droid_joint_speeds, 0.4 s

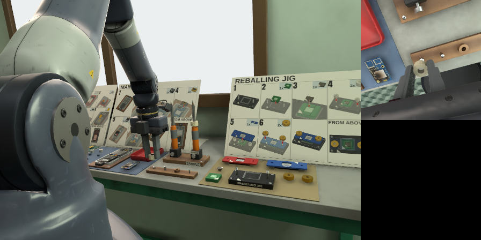R joints -43 50 80 0 50 20, 425 343 59, 0 0 -100, 39 -92 0, 24. Torso joints 489. Base. Camera 33 -290 313, 62 76 -20, 76 -64 -8

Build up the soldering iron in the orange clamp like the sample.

[0.00, -0.38, -0.15, 0.00, 0.53, -0.01, 1.00, 0.000, 0.000, 0.000, 0.000]
